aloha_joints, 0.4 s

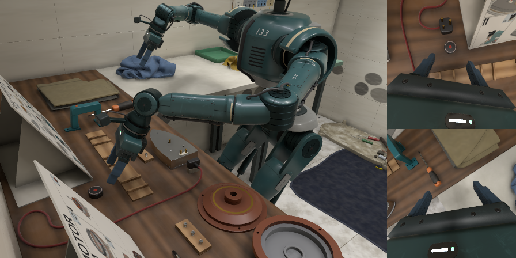R joints 100 75 -90 126 -106 80 57, 449 -313 181, 48 -4 -87, -9 -100 0, 100. L joints 79 42 -82 74 -111 62 28, 655 276 70, 48 -5 -88, -11 -99 0, 76. Torso joints 354. Base. Camera 706 964 558, -32 -82 -48, -94 35 4
[1.374, 0.740, -1.426, 1.287, -1.943, 1.089, 0.486, 0.69, 1.745, 1.313, -1.566, 2.200, -1.856, 1.402, 1.003, 0.91, 0.354, 0.000, 0.000, 0.000]

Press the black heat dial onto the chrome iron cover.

[1.370, 0.670, -1.427, 1.146, -1.960, 1.066, 0.483, 0.69, 1.745, 1.313, -1.566, 2.200, -1.855, 1.401, 1.002, 0.91, 0.354, 0.000, 0.000, 0.000]
